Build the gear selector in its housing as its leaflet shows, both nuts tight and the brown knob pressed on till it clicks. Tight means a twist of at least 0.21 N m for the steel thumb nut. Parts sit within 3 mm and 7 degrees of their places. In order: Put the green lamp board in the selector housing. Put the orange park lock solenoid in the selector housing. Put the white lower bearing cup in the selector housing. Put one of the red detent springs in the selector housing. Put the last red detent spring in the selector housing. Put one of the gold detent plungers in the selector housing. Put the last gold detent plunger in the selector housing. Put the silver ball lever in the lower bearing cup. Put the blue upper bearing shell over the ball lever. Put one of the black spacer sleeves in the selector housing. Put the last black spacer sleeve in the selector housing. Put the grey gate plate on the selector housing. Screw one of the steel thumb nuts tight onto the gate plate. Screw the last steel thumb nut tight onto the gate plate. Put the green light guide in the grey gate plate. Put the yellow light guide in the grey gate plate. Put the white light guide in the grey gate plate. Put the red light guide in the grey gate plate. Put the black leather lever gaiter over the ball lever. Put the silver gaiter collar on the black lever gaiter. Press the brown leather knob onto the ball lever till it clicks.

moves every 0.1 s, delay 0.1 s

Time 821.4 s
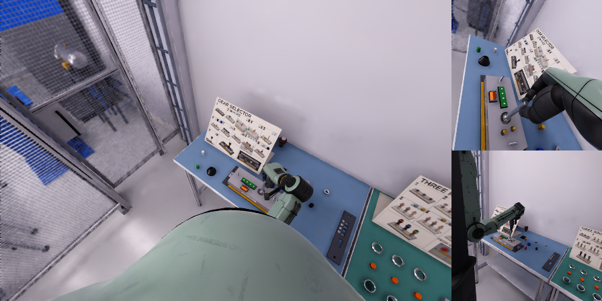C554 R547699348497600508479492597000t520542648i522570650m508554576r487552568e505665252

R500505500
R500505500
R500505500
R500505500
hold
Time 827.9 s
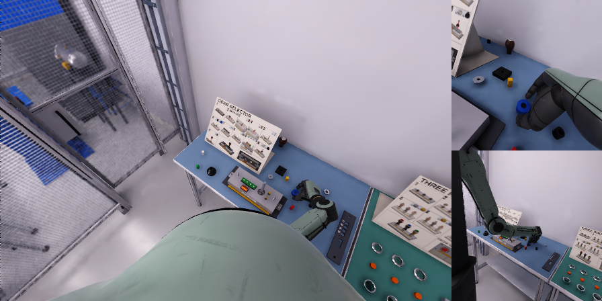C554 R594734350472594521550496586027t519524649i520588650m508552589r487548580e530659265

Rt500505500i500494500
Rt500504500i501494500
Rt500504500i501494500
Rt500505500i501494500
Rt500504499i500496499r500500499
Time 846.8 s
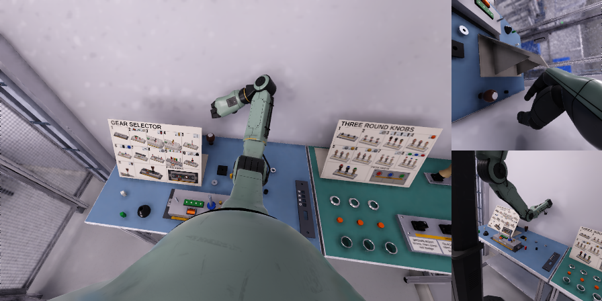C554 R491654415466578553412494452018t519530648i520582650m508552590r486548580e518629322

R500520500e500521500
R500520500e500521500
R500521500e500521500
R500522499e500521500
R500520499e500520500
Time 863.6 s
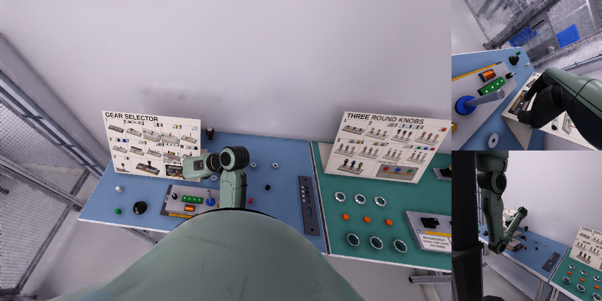C554 R472667342492593536400494495015t520532648i520580650m508552589r486548580e501665257

R544501532489526498500
R544501532489526499500
R544501532489526501500
R543501532490526502500
R542501530490525503500
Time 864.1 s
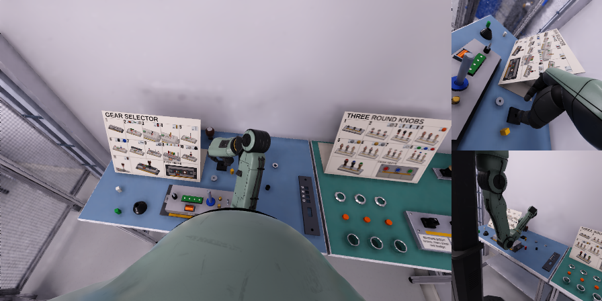C554 R496667358504599515410497544015t520532648i520580650m508552589r486548580e506662272

R537502526492522503500
R531502521494518503500
R522501515496513502500
R515501511498508501500
R508501506499504500500
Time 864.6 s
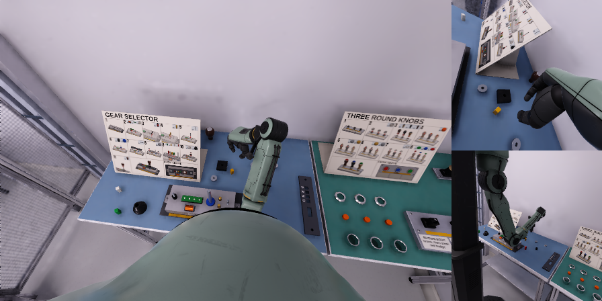C554 R513668369500600501430500571015t520532648i520580650m508552589r486548580e513657283

hold
hold
hold
B497500500
B487500499
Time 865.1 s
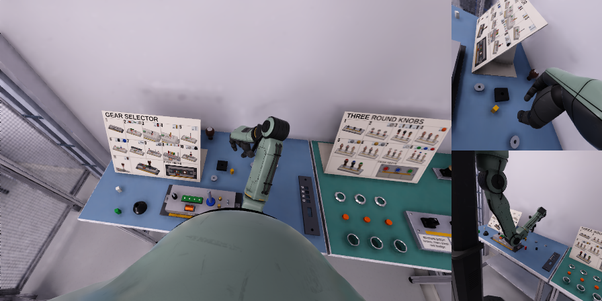C554 R514668370500600500431500573015t520532648i520580650m508552589r486548580e514657284

B473500499
B462500499
B454500498
B450500498
R500500500 B451500498
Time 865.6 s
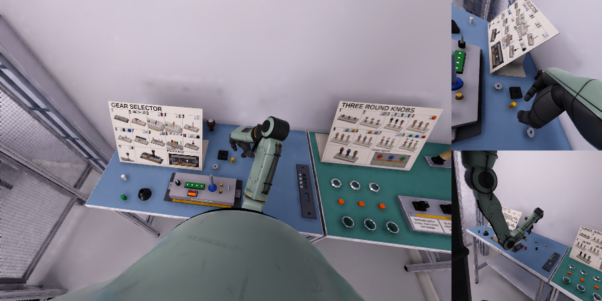C554 R514668370500600500431500572015t520532648i520580650m508552589r486548580e514657287

B456500498
B465500498
B478500499
hold
hold
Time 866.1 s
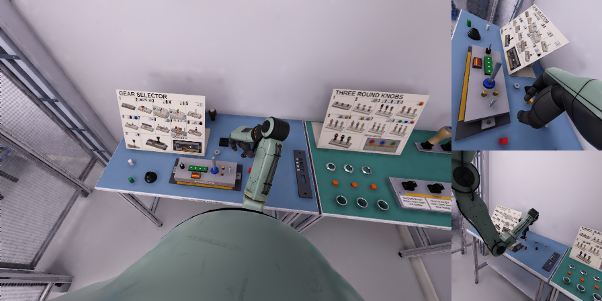C554 R514667371500600501431500573015t520532648i520580650m508552589r486548580e514657285

hold
hold
hold
hold
hold
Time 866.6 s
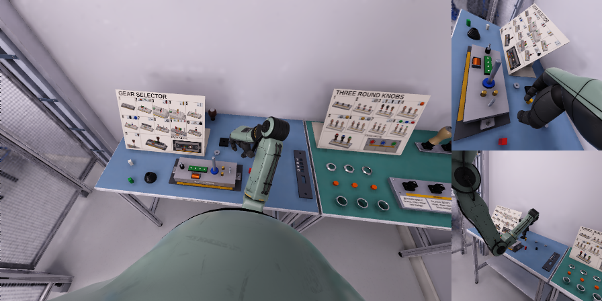C554 R514668370500600500431500572015t520532648i520580650m508552589r486548580e514657284

hold
hold
hold
R508502501499505502500t500498501i500502500
R518505504498511503500
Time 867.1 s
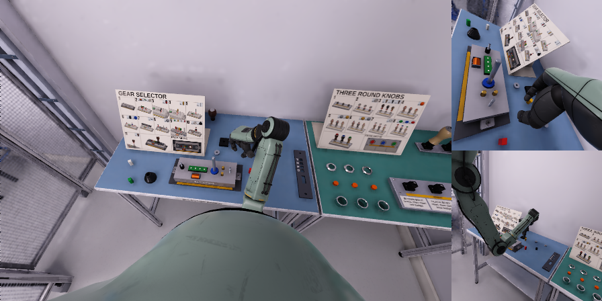C554 R514668370500600500432500573015t520532648i520580650m508552589r486548580e514657284

R528508506498516505500
R535509507498520507500
R540511507498522508500
R542512507498523508500
R542513507499524508500
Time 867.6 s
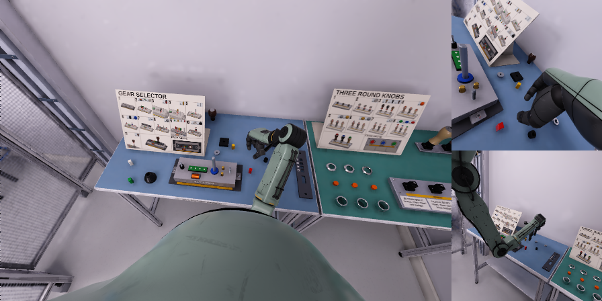C554 R532673373486599497461497592018t520530649i520582650m508552590r486548580e519657282

R541514507500523507500
R535515505501521506500
R527516504501517505500
R516518502501510503500
R506517501501504500500
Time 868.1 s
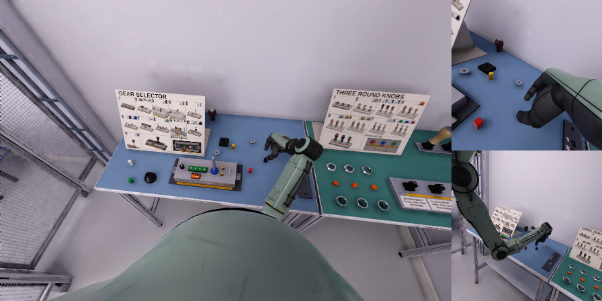C554 R550681377473596504498495600018t520530649i520582650m508552590r486548580e523657279

R501511500
R500504500
hold
R500501500500501500500
hold
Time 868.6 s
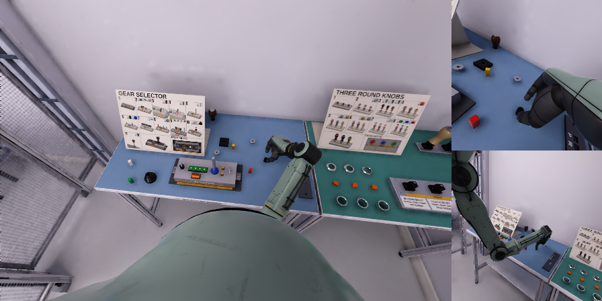C554 R551685377474596505500494600018t520530649i520582650m508552590r486548580e523658277

hold
hold
R499507500500499500500
R499514500
R500514500
R500511500
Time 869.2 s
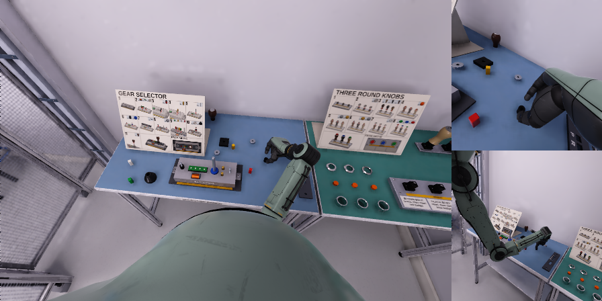C554 R550688377474596505500495600018t520530649i520582650m508552590r486548580e522658276

R500509499
R500507500
R500505500
R500503500
hold
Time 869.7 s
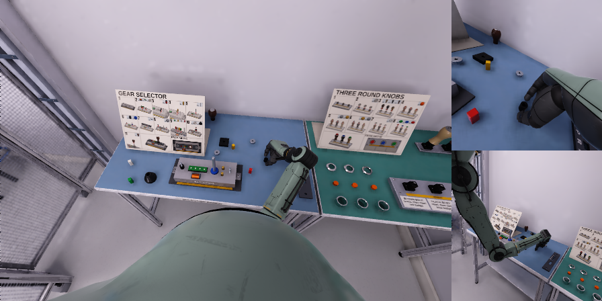C554 R550693377474596505500494600018t520530649i520582650m508552590r486548580e521659275

R500500500
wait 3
Rt499506500i500496500
Rt499507500i500494500
Rt499507500
Rt500507500i500494500
Rt501506500i501494500
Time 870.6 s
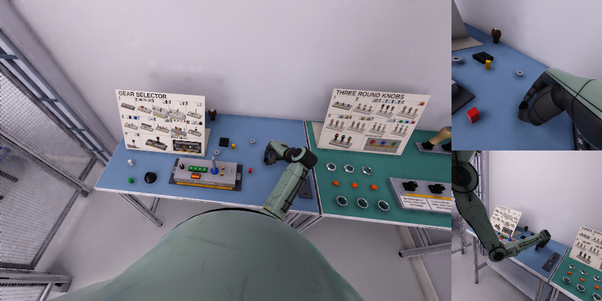C554 R550693377474596505500494600010t519536649i521577650m508552590r486548580e521659275

Rt501506500i501494500
Rt501504499i501496499
Rt501510497i502490497m500500497r500501497
Rt501512496i502488496m500500496r500500496
Rt501508497i501493497
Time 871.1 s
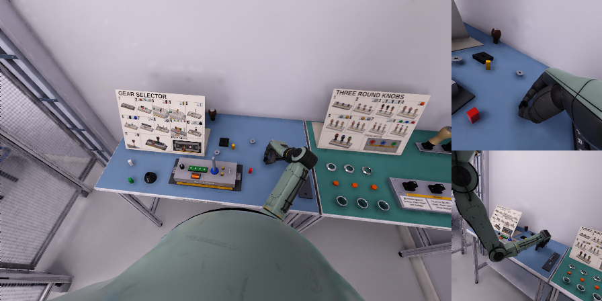C554 R550693377474596505500494600005t520539650i521574651m508552589r486548579e521659275

Ri500493498m500500496r500500497
Rm500500496r500500497
R500496500m500500496r500500497
R500489500m500500496r500501497
R496478499m500500496r500501497
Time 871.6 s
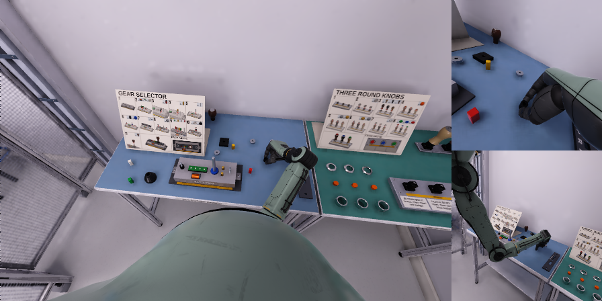C554 R550693377474596505500494600004t520540649i521574650m508553583r486548574e521659275

R489468495500499500500
R478466489500497500500i501492498m500501497r500501497
R465470483500495500500t501510498i502490497m500501497
R456476480499493500500t501511497i502489496r500501498
R452481478499493500500t501513496i502487496r500501498
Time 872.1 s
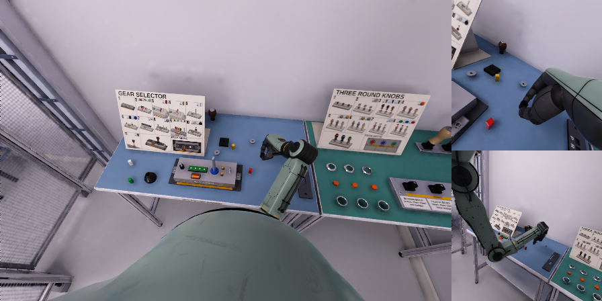C554 R541677372474596505496494600005t520540649i521574650m508554577r486550569e518660274

R451485477499493501500t501515496i502487496
R450487477499493501500t501516495i502485495r500501499
R453488478500494501500
R458491480500494501500t502515495
R468497485499495501500
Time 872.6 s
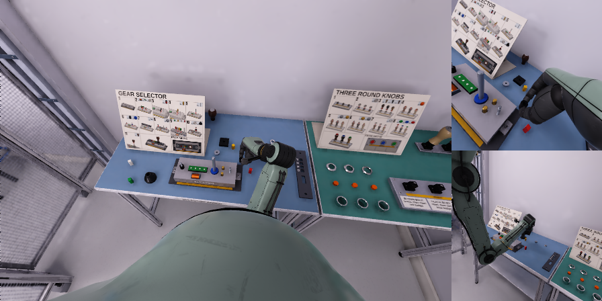C554 R515669360475597502484494599004t519541649i521573650m508554576r486552567e509663264

R479504490499497502500
R490507495499498502500
R496505498t502513496i502487496
R499502500t501508498i501492498m500500499
Rt501506498i501493498
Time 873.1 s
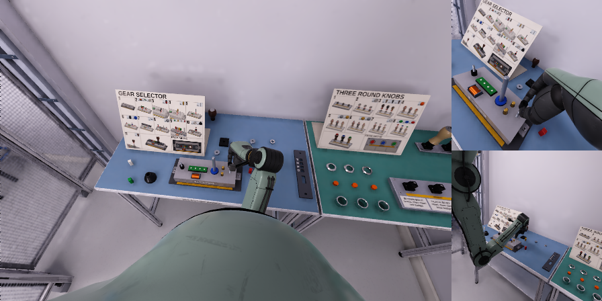C554 R505669355473596500479495598004t519541649i521573650m508554576r486552567e505664260

Rm500500501
R500500500m500500501r500500501
Rt501508498
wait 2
R500501499
R501502498
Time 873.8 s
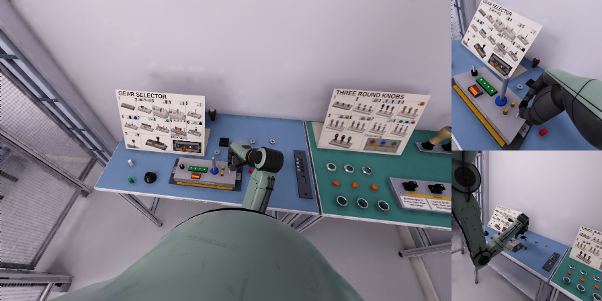C554 R505670355473596500479495598005t519540649i521573650m508554576r486552568e506664260

R502502498501500500500
R502502499
R501503499
R500504500
R500505500
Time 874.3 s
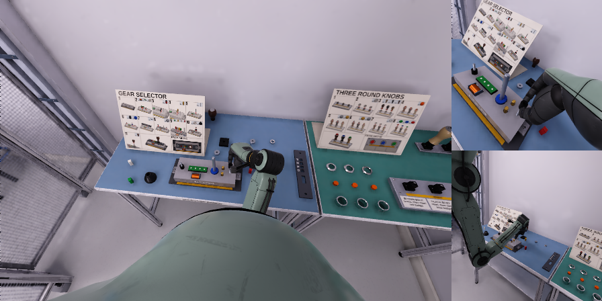C554 R505671354473596500479494598005t519540649i521573650m508554576r486552568e505664258

R500505500
R500505500
R500506500
R500509500
R500511500
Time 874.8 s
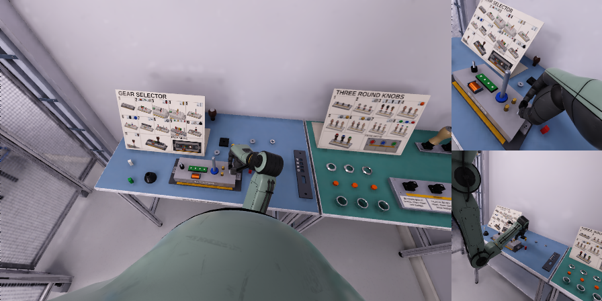C554 R505674354473596500479494598005t519540649i521573650m508554576r486552568e505665257

R500516500
R500519500
R500515499
R500508500
hold
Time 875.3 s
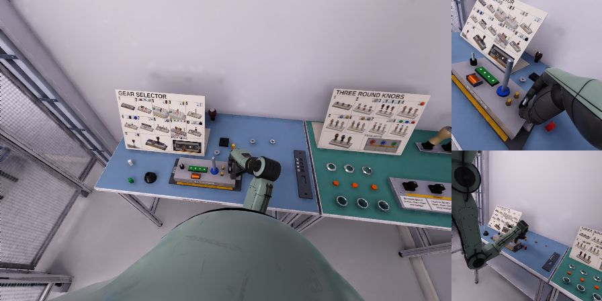C554 R505682354473596500479494598005t519540649i521573650m508554576r486552568e503665253

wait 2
Rt501504499i501496499
Rt500499500i500499500
Ri500501500
hold
Rt500499500i500501500
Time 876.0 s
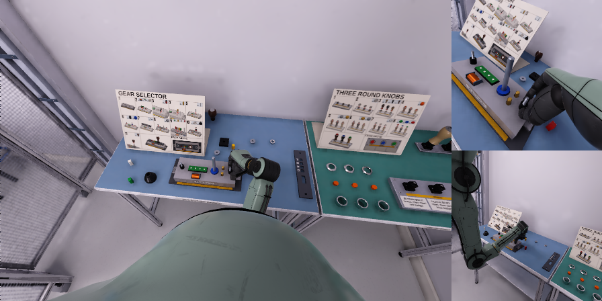C554 R505683354473596500479494598007t519538649i521575650m508554576r486552568e503665252

Ri500501500
Rt500495500i499505500
Rt500495500m500499506r500498505
Rm500499505r500499506
Ri500501500m500497506r500499506
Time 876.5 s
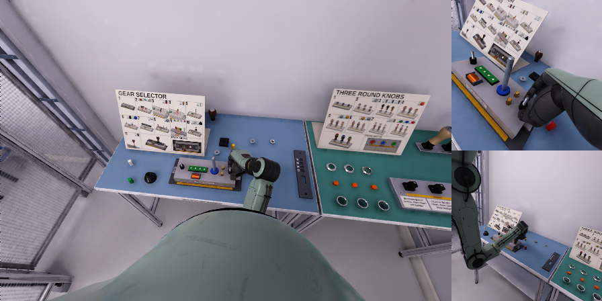C554 R505683354473596500479494598013t519534649i520579650m508553578r486551569e503665252

Rm500500507r500499506
Rr500498505
Rr500499504
Rm500500503
R500494500m500500502r500500501
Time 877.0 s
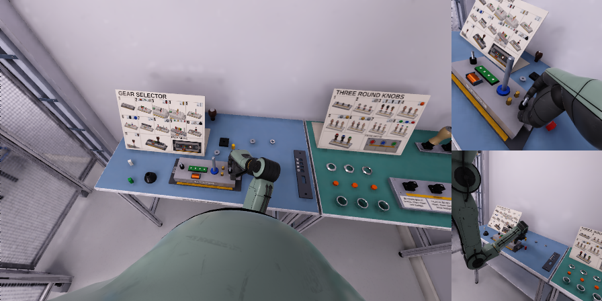C554 R505683354473596500479494598015t519533649i520580650m508552587r486549579e503665252

R500483500
R500476500
R500473500
R500479500
R500489500
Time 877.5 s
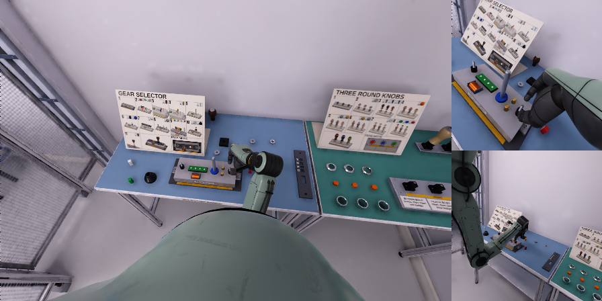C554 R505672354473596501479494598015t519533649i520580650m508552589r486549580e504665256

hold
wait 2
Rt500499500i499502500
Rt500489502i499513502
Rt500474503i499527502
Rt500463500i499538498
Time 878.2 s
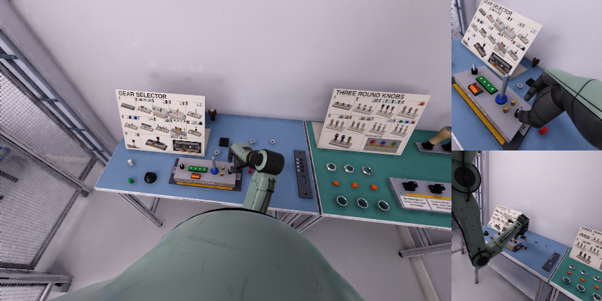C554 R505671354473596500479494598019t519530649i520584651m508552589r486549580e505664258

Rt501470498i500528497
Rt501478496i501518496
Ri501507498
hold
hold
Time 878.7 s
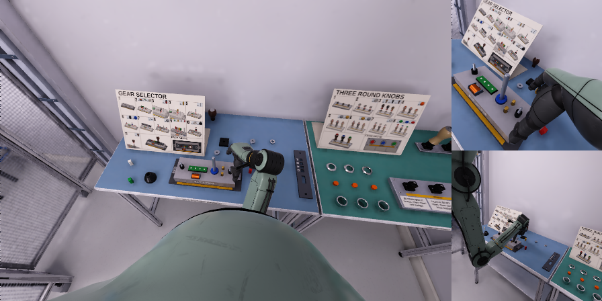C554 R505671354473596500479494598079t520489648i520621650m508552589r486549580e505664258

R510501500499505501500t500504501i500497500
R521503499499512502500t500508501i500494500
R531504498499519503500t499511501i499492500
R537505497499523504500t499511500i499493499
R539505497499525504500t500510500i500493499
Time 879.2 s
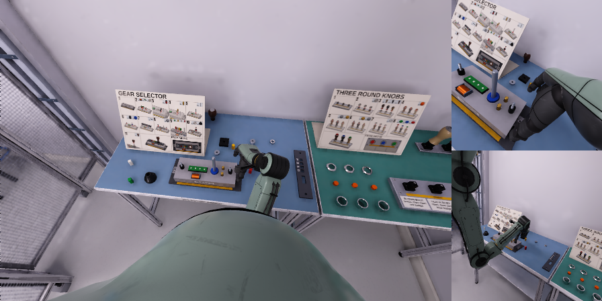C554 R514672354470595504496495600069t520495649i520613651m508552589r486549580e505665256

R540506498499527504500t500510500i500491500
R541506498500527504500t500509499i500490496
R542506497500527503500t500510494i500489490
R542506497500527503500t501510488i500495494
R542506497501526503500t500504495i501497492
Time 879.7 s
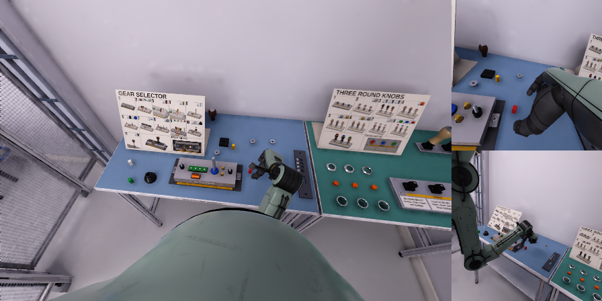C554 R536675353467593519545498589045t520511647i519598646m508552589r486549580e504665251

R542506497501527503500t500499500
R542506497502527503500t500501497
R542507497502527503500t500505496i499499502
R541508497502527502500t500508495i500496502m500500498r500500498
R540507498503527502500t500500499i500499499m499500500r500500501
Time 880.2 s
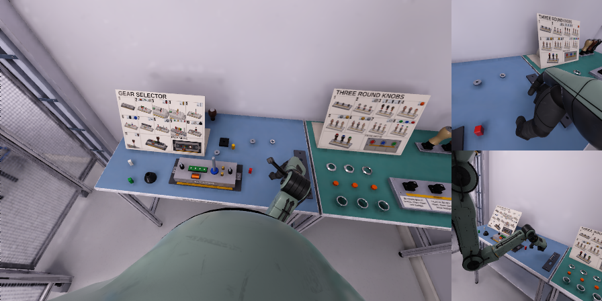C554 R559678352474589536582501557037t520518639i520595639m508552589r486549580e504665250

R539508498504527502500t500501500i501497497m500500499r500500499
R539509498503527501500t500504500i501495497m500500497r500500497
R538511498503526500500t500499499i500502500m500500501r500500501
R534513499503524500500r500500502
R528516499503520500500
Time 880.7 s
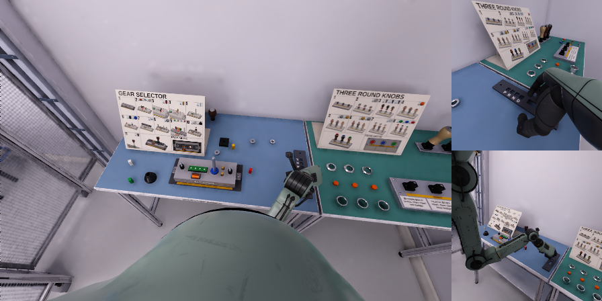C554 R582683352492586551599503510029t520523637i521589637m508552587r486549577e506665253

R518519500502512499500
R508519501501505499500
R502512501t500499500
R500505500
hold
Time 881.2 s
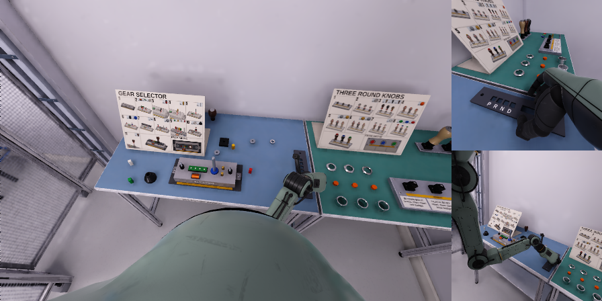C554 R591691351502584554599504491036t520519637i520594638m508552589r486549580e507665254

hold
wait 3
R500501500
R500502500499500500500
R500504500
R500504500
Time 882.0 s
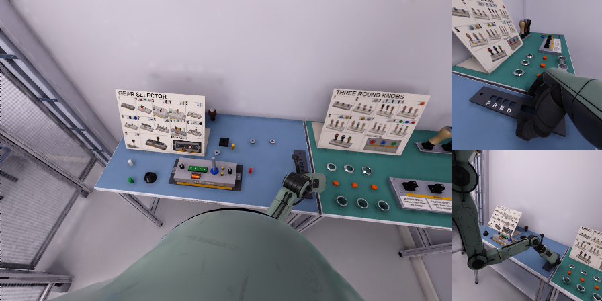C554 R591692351502584554599503490036t520518637i520594638m508552589r486549580e507665254

R500504500
R500505500
R500505500
R500505500
R500505500
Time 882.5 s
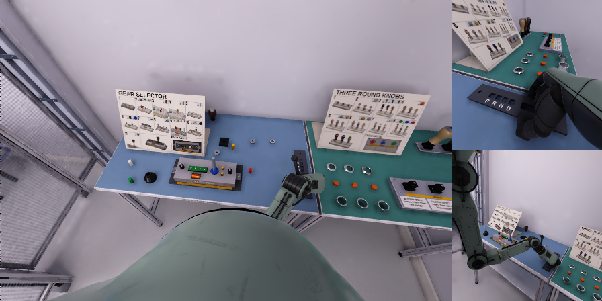C554 R591695351502585553599503491036t520518637i520594638m508552589r486549580e507665254

R500505500
R500504500
R499505499
R499506500
R500500500500500500500i499501500
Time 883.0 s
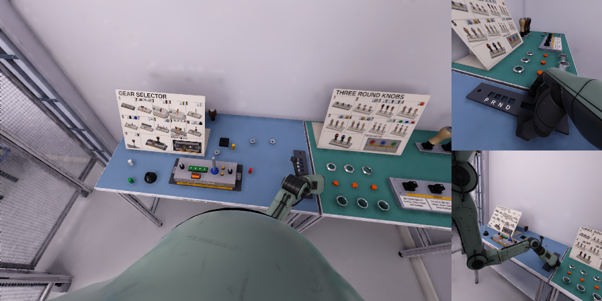C554 R591697352503584554600503490036t520518637i521593637m508552589r486549580e507665254

hold
Ri499501500
hold
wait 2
R500503500t500501498i500499498
R499504500t502505492i502496493
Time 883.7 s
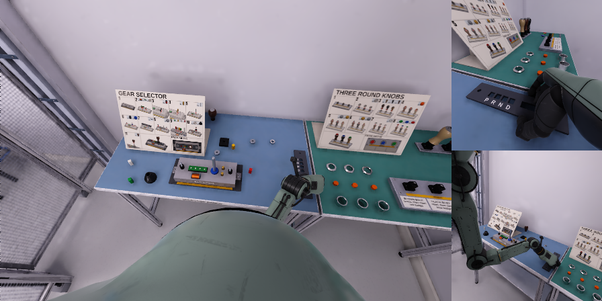C554 R591697351503584554600503490036t520518637i520594637m508552589r486549580e506665253

R499506500t500502498i501495494
R499507500t499499502i501495496
R499507500500501501500t499498504i501496499
Rt500501500i500501500
R499506500t501508497i501497499m500500499r500500498
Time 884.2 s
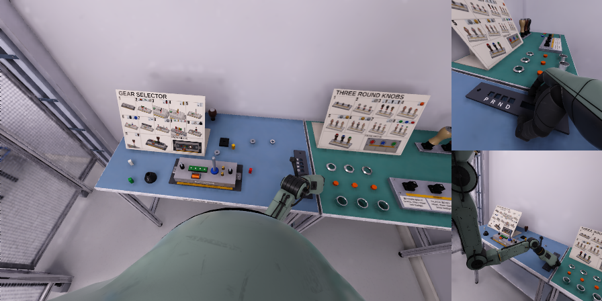C554 R592697352504585553599502490034t521518635i522589631m508552589r486549580e507665254

R499505500i500497499m500500496r500500496
R499504500t500506498
R499503500t499504499m500500496r501500496
R499502500
Rt499505499i501496498
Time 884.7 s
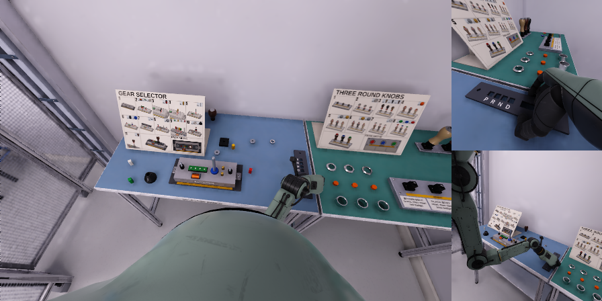C554 R591697352503585553600502490032t522520633i522589631m508552585r486549577e507665254

R499501500i501495498m500500498r500500498
Rt500506499r500500497
R500500500t500508497i501493498m500500498
R500498500
R500497500t500509496i501492497m500501498r500501498
